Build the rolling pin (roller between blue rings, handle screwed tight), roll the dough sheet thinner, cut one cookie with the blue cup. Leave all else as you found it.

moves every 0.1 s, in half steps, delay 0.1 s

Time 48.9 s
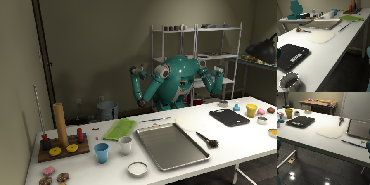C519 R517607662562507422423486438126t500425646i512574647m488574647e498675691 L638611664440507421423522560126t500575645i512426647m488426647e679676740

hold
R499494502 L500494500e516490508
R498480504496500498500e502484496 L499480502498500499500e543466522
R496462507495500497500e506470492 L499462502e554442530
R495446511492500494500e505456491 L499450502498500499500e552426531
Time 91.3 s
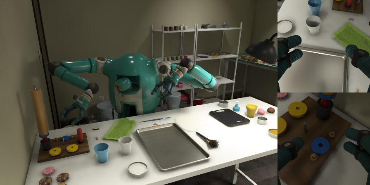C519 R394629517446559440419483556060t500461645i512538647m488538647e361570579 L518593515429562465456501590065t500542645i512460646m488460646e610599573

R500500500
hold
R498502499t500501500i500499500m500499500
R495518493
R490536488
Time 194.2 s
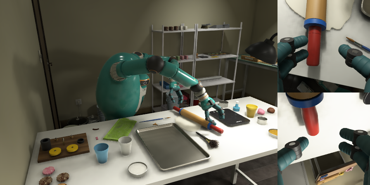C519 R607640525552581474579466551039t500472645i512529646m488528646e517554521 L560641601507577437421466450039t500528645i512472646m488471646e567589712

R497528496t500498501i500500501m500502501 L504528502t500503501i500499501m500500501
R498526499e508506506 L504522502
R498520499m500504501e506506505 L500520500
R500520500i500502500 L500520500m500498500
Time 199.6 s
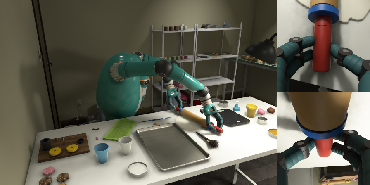C519 R608651525529587459585496552019t500481645i512518646m488517645e530561533 L561651601527582449415495447019t500517645i512480647m488480647e568594701

R501502503485500521500 L496500498514500478500i500524490m500521491
R502502501486500522500i500480492m500482494 L496500498514500478500
R504500502486500522500 L496500498514502480500
R501502503487500520500 L497500501514502480500
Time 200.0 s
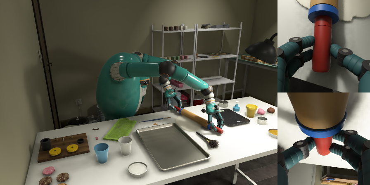C519 R608651525516585451584514552018t500480645i512517646m488514644e535565541 L560651601540581457416513448019t500516644i512480647m488480647e568592693

R499504502493500514500 L498500499509500487500
L498502499i500525489m500522490
hold
hold
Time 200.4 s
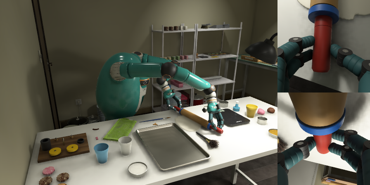C519 R608650525511585448583521551017t500481645i512517646m488514645e537567544 L560651601544580460417520448019t500516644i512480647m488480647e568592690

Rt500521490i500485494m500489496 Lt500482493i500519493m500517494
Rt500507498i500495499m500496499 Lt500494498i500507498m500506498
Rt500499500i500501500m500501500 Lt500501500i500499500m500499500
Rt500498500i500502500m500502500 Lt500502500i500498500m500498500
Rt500497500i500503500m500504500 Lt500503500i500497500m500497500
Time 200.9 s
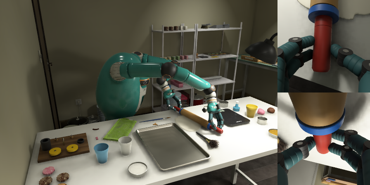C519 R608650525511585448583521551020t500479645i512519646m488514645e537567544 L560651601544580460417520448022t500518645i512478647m488479647e568592690

Rt500497500i500504500m500505501 Lt500504500i500496500m500496500
Rt500496500i500504500m500508501 Lt500506500i500496499m500496499
Ri500504501m500508502 Li500498499m500498499
Rt500499500m500506501 L500498500
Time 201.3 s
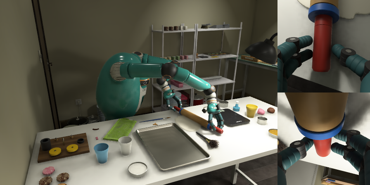C519 R608651525510585448583522551029t500475645i512522646m488521645e537567544 L560651601544580460417520449031t500523645i512475647m488475647e568592689

Lt500502501
R500500500501500498500i500501500e501492503
R501500498504500493500 L502502501496500507500
R498500499506500488500 L502500501491500513500i500501500
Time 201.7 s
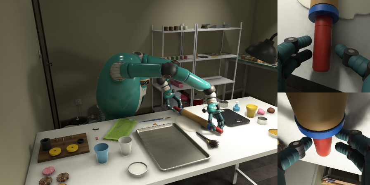C519 R608651525512585448583520551033t500474645i512524647m488525646e537566544 L560651601544580460417520449034t500526646i512474646m488475646e568592691

R496502498510500485500 L502500501490500515500
R498500499510500485500 L502500501490500515500
R499500497510500485500 L504502502492500516500
R498500499510500485500 L504502502493500514500
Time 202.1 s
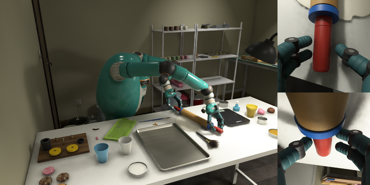C519 R608651525521586454585507552033t500474645i512525647m488525646e533562538 L560651601534582454415506447034t500526646i512475646m488475646e568593697

L500500500494500508500
hold
hold
Rt500504500i500496500m500496500 Lt500495499i500504500m500504500
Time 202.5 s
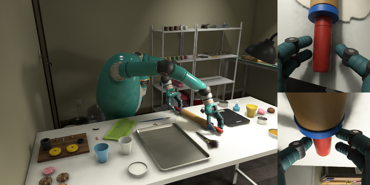C519 R608651525526587457585501552033t500474645i512525647m488525646e531561536 L560651601530582451415500447034t500526646i512475646m488475646e568594699

Rt500508500i500493500m500493500 Lt500494499i500510500m500511500
Rt500507498i500494499m500495499 Lt500494500m500510500
Rt500516494i500488496m500488496 Lt500495500i500505500m500505500
Rt500523489i500482493m500482493 Lt500496499i500503499m500502499
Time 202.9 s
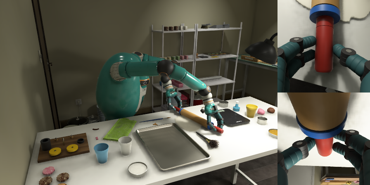C519 R608651525526587457585501552022t500480645i512519646m488520646e531561536 L560651601530582451415500447023t500522646i512482647m488482647e568594699

Rt500524488i500481492m500481493 Lt500485494i500510496m500510496
Rt500525488i500479492m500480493 Lt500475488i500519492m500518492
Lt500473487i500521491m500521491
Lt500473487i500522491m500522491
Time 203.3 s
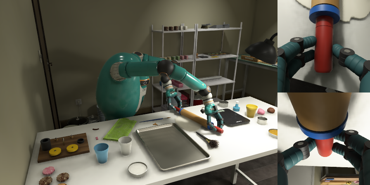C519 R608651525526587457585501552019t500482644i512518646m488519646e531562536 L560651601530582451415500447019t500519645i512482646m488483646e568594699

hold
hold
R498504499 L497504501
R496508498 L496510498
R495512497 L495514497
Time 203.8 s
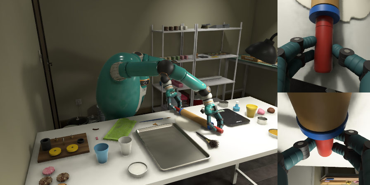C519 R607651525526586457585501552019t500482644i512518646m488519646e531562536 L560652601531581451415500447019t500519645i512482646m488483646e568594699

R491516495 L493516496
R485516490502500501500 L484516492
R474516485502498501500 L472516484e500510473
R459516475501498503500 L455516475503498504500
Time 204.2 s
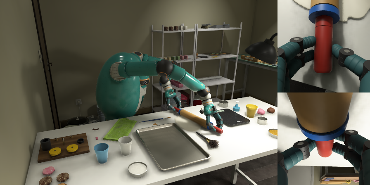C519 R605651524528586457585500553019t500482644i512518646m488519646e529561533 L557652599531581450415500447019t500519644i512482646m488483646e568595696

R450518470501498503500 L445516467
R451520468501498503500e465502458 L445518467503498504500
R461518476e473510464 L458518476
R489520495e497510492 L488518496
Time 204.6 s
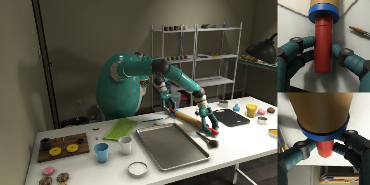C519 R597652519529586458583499555019t500482644i512518646m488519646e523559526 L547652593532581451416500445019t500518644i512482646m488483646e566599686

R521520515 L522518518
R542518528 L546518533
R555518537 L561518542
R561518540 L565518544
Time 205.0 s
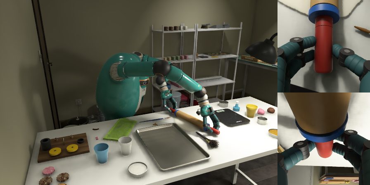C519 R604652524528586457584500555019t500482644i512517645m488519645e528562531 L554652598531581450416499446019t500519644i512482646m488483646e567597694

R561518540 L565520544
R559518539 L564520542
R557520538 L562520541
R548520533 L555520537
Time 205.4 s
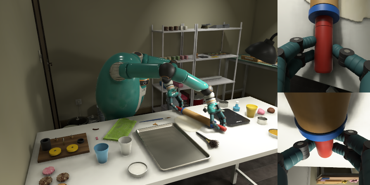C519 R617652532528586457584500555019t500482644i512517645m488519645e536569542 L567652606531581450416499446019t500519644i512482646m488483646e568593706

R535520524 L540520527
R504520505 L508518506e500498500
R474520485 L478518486e501508476
R451520468e475472456 L455518470e501520458
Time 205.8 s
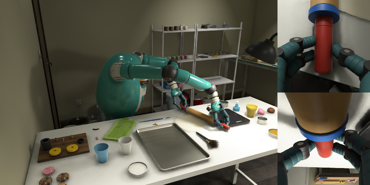C519 R619652534528586457584500555019t500482644i512518646m488519645e537570544 L569652608532581451416499445019t500519644i512482646m488483646e568592708

R439520460e470468449 L443518462e500526446
R435520456 L438520459e499528441
R435520456 L439518460
R437520457 L439520460
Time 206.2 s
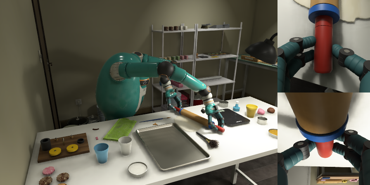C519 R607652526529586458583499555019t500482644i512518646m488519645e530563533 L557652600532581451416500445019t500518644i512482646m488483646e568596696

R439520458 L440520463
R445520463 L447520468
R458520472 L461520476
R488520492 L493520496
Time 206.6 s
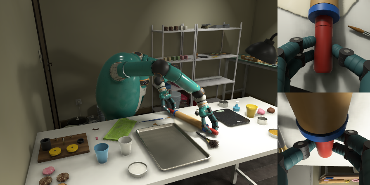C519 R597652519529586458583499555019t500482644i512518646m488519645e523559525 L547652593532581451417500445019t500518644i512482646m488483646e566599685

R519520512 L525518517
R543520526 L546518533
R556518535 L561520540
R561520540e543530551 L565520544
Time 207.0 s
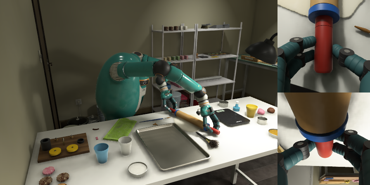C519 R606652525528586457584500555019t500482644i512517646m488519645e528562531 L556652599532581451416499446019t500519644i512482646m488483646e567597694

R559520539e542532555 L565520544
R559520539 L563520543
R555520537 L561520540
R548520533 L552520535
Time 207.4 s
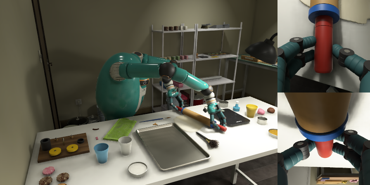C519 R617652532528586457584500555019t500482644i512517646m488519645e536569543 L567652606531581451416499446019t500519644i512482646m488483646e568593706

R536520527 L542518528
R520520514 L525518517
R506520505 L512518508
hold
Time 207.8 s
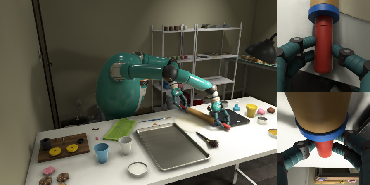C519 R622652535528586457584500555019t500482644i512517646m488519645e539572548 L572653610531581451416499446019t500519644i512482646m488483646e567591710

hold
R485520490 L486518493
R466520478 L468518479e503512468
R448520465 L451518468
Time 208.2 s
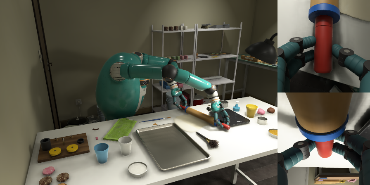C519 R619652534528586457584500555019t500482644i512518646m488519645e537570544 L569653608532581451416500445019t500519644i512482646m488483646e568592708

R439520460 L442518464
R437520457e467472450 L438518459
R437520457e465474453 L438518459
R437518457e463480454 L439518462
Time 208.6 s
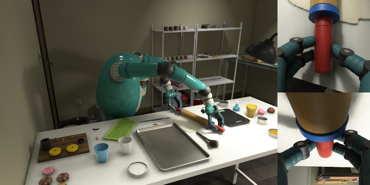C519 R607652526529586458583499555019t500482644i512518646m488519645e530563533 L557652600532581451416500445019t500518644i512482646m488483646e568596696

R439518458e464486457 L440518463
R447520464e470490467 L449520467
R460518473 L463520476
R490518493 L495518497
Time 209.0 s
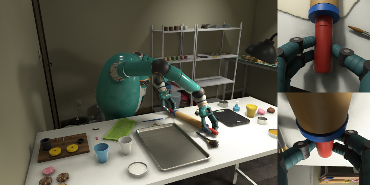C519 R597652519529586458583499555019t500482644i512518646m488519645e523558526 L547652593532581451416500445019t500518644i512482646m488483646e566599685

R520520513 L525518517
R542520528 L546520533
R553518536 L558520541
R559520539 L563518543
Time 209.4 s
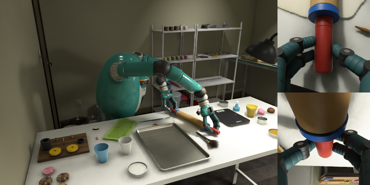C519 R604652524528586457584500555019t500482644i512517646m488519645e529562532 L554652598532581451416499446019t500519644i512482646m488483646e567597694

R561520540 L563518543
R559520539 L563520543
R555520537 L561520540
R546520533 L553518536
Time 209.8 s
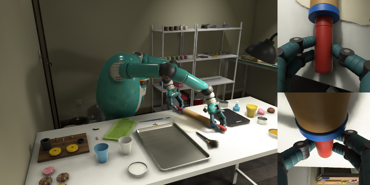C519 R617652532528586457584500555019t500482644i512517646m488519645e536569543 L567653606531581451416499446019t500519644i512482646m488483646e568593706

R533520523 L540518527
R505520503 L506518505
R473520482e488486476 L477518484e502510474
R450520466e475472456 L453516469e503516454
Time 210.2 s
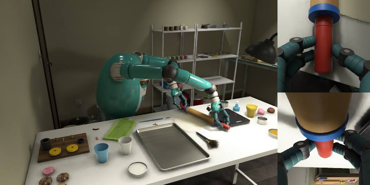C519 R619652534528586457584500555019t500482644i512518646m488519645e537570545 L569653608532581451416499445019t500519644i512482646m488483646e568592708

R439520460e469472446 L441518461e500524446
R437520457e466476447 L438518459e499528441
R437518457 L439518462e497526440
R437518457 L439518462
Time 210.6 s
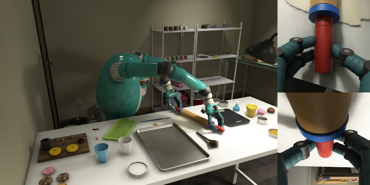C519 R605652525529586458583499555019t500482644i512518646m488519645e530562533 L556652599532581451416500445019t500518644i512482646m488483646e568596696

R439520458 L440518463
R447518464 L449518467
R460518473 L463518476
R492518494 L495518497
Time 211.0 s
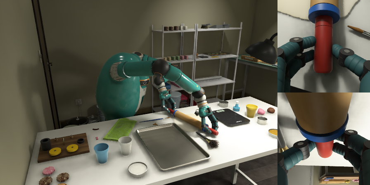C519 R597652519529586458583499555019t500482644i512518646m488519645e523559526 L547652593532581451416500445019t500518644i512482646m488483646e566599685

R520520513 L525518517
R542518528 L546520533
R553518536 L560518542
R559520539 L563518543
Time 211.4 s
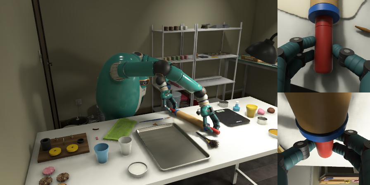C519 R604652524528586457584500555019t500482644i512517646m488519645e528562531 L554652598532581451416499446019t500519644i512482646m488483646e567597694

R561520540e542534555 L564520542
R559518539e540536558 L564520542
R557520538e535540556 L561518542
R548520533e528540550 L552518535
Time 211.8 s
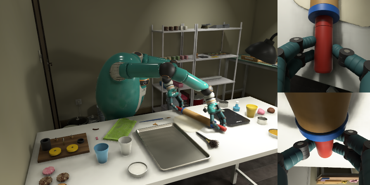C519 R617652532528586457584500555019t500482644i512517646m488519645e537568543 L567653606531581451416499445019t500519644i512482646m488483646e568593706

R537520525 L542518528
R520520514 L525516517
hold
hold
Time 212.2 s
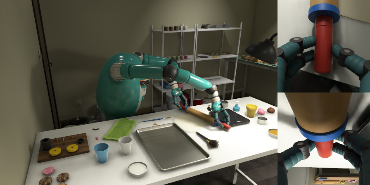C519 R622652535528586457584500555019t500482644i512517646m488519645e539572548 L572653610531581451416499446019t500519644i512482646m488483646e567591710

R483520489 L487516491
R464520477 L468516479
R450520466 L451516468
R439518460 L443518462
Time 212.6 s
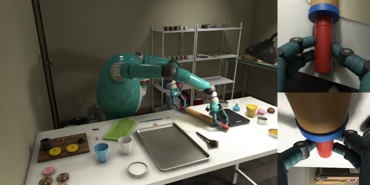C519 R617652532529586457583500555019t500482644i512518646m488519645e536568542 L567653606532581451416500445019t500519644i512482646m488483646e568593705

R437518457 L439518460
R437518457e465476453 L439518460e498522438
R437518457e465478458 L439518462e494520436
R439520458 L439518462e491522439
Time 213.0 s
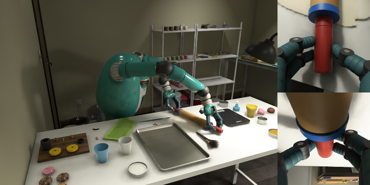C519 R602652523529586458583499555019t500482644i512518646m488519645e528561531 L553652597532581451416500445019t500518644i512482646m488483646e567597693

R447518464 L447518467
R460518473 L463518476
R492518494 L495518497
R520518513 L524518519
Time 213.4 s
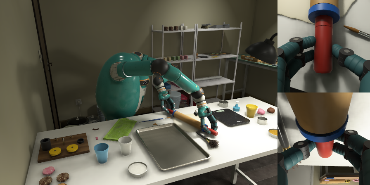C519 R597652519529586458584499555019t500482644i512517646m488519645e523559526 L547652593532581451416500445019t500519644i512482646m488483646e566599686

R544518529 L548520533
R555518537 L561518540
R559518539 L563518543
R559518539 L563518543
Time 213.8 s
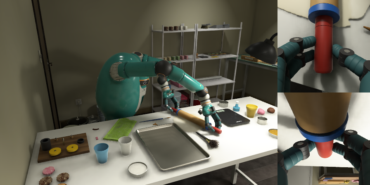C519 R609652527528586457584500555019t500482644i512517646m488519645e531563534 L559653601531581451416499446019t500519644i512482646m488483646e568596697

R557520538 L561518542
R555520537 L561518540
R546520533 L552518535
R535520524 L538518526
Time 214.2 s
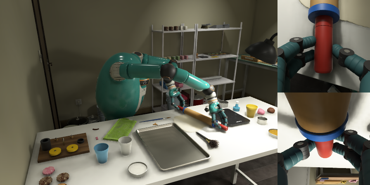C519 R620652534528586457584500555019t500482644i512517646m488519645e538570545 L570653608531581451416499446019t500519644i512482646m488483646e567592708

R505520503e504506509 L509516505
R473520482e488484476 L479516485e503510477
R450518466e474476453 L453516469e502516456
R440518458e468474448 L441518461
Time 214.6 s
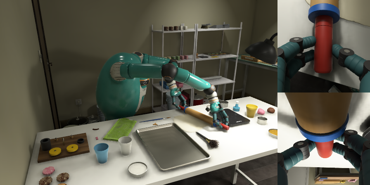C519 R615652531528586457583500555019t500482644i512518646m488519645e536567542 L565653605532581451416500445019t500518644i512482646m488483646e568593705

R437518457 L438518459
R436518458 L439518462
R437518457 L439518462
R440518458 L440518463
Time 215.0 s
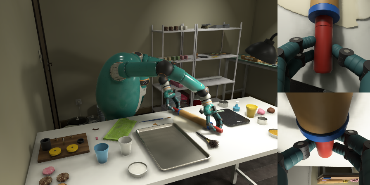C519 R602652523529586458583499555019t500482644i512518646m488519645e528561531 L552652597532581451416500445019t500518644i512482646m488483646e567597693

R447518464 L449518467
R461518471 L463518476
R492518494 L495518497
R520518513e522512523 L525518517
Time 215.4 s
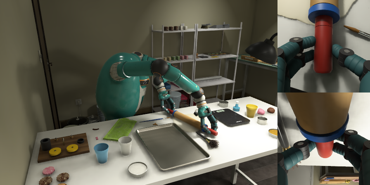C519 R598652520528586458584500555019t500482644i512517646m488519645e523559526 L548652593532581451416500445019t500519644i512482646m488483646e566599686

R544518529e536520539 L548518533
R555518537e541528543 L558518541
R559518539e541534548 L561518542
R559518539e539538551 L563518543
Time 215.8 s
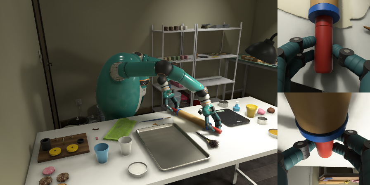C519 R608652526528586457584500555019t500482644i512517646m488519645e531563535 L558652600531581451416499446019t500519644i512482646m488483646e568596697

R559518539e538540553 L564518542
R555520537e534542553 L561518540
R546520533e526540549 L552516535
R533520523 L538516526
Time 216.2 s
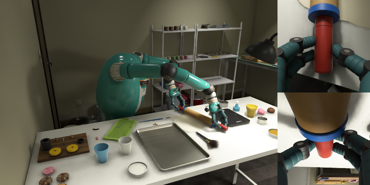C519 R620652534528586457584500555019t500482644i512517646m488519645e538570546 L570653609531581451416499446019t500519644i512482646m488483646e568592708

R500520500 L505516503
R466518478 L468516479
R437518457 L438516459
R422518447 L423516449e501528427
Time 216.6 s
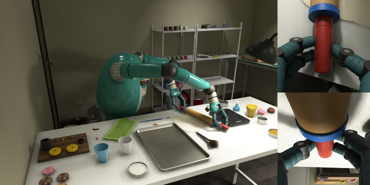C519 R615652531528586457583500555019t500482644i512518646m488519645e535566540 L565653605532581451416500445019t500518644i512482646m488483646e568594704

R417518442 L417518447e497528418
R420518446 L423518449
R431518454 L434518458
R447518464e471486469 L450518470
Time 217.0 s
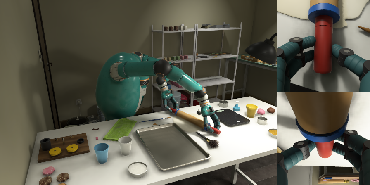C519 R599652520529586458583499555019t500482644i512518646m488519645e525559527 L549652594532581451416500445019t500518644i512482646m488483646e567599688

R469518477 L472518484
hold
hold
hold
